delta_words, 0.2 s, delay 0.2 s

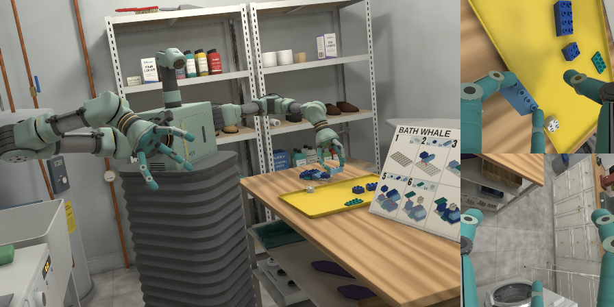R -156 195 964, 69 62 -37, -18 -34 -92, 142, tips 0 -82 147, 71 41 147, -71 41 147. L 380 410 1597, 20 87 -44, 35 -49 -80, 67, tips 0 46 147, 34 -19 147, -34 -18 146. Base. Camera 501, -3 19 98, 99 13 0

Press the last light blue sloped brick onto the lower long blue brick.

R right 1 near 1 tipaway 0 L left 56 up 1 away 105 ccw 17 close 15t500500500i490502498m510501498 B500500500
